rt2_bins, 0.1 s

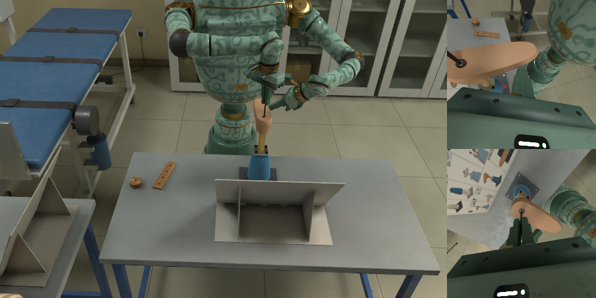R 436 27 1112, 1 1 -100, -80 -60 -1, 4. L 353 82 1031, -44 -62 -64, -81 59 -1, 0. Base. Camera 1615 -333 1868, -77 14 -62, 17 99 1

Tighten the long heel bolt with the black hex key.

0 128 128 128 128 129 86 255 128 128 128 128 128 128 255 128 128 128
